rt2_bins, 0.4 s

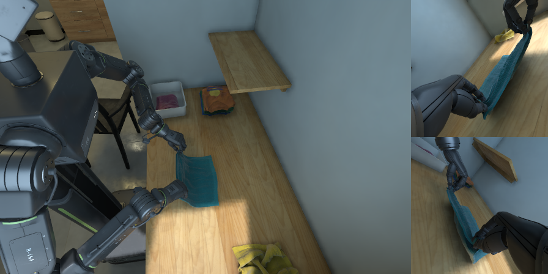R 368 -131 113, 16 13 -98, 75 63 21, 0, tips 10 36 104, 18 40 105, 1 43 107, -11 38 102, -24 40 92. L 378 79 92, 16 -7 -99, -90 39 -17, 1, tips 13 -33 105, 18 -48 106, 1 -47 106, -11 -39 102, -23 -40 92. Base. Camera 417 -461 864, 9 62 -78, 99 -13 2

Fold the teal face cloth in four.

0 143 127 135 126 133 104 255 128 128 128 128 128 128 128 128 128 128 128 128 128 128 128 138 127 133 129 134 137 255 128 128 128 128 128 128 128 128 128 128 128 128 128 128 128 128 128 128
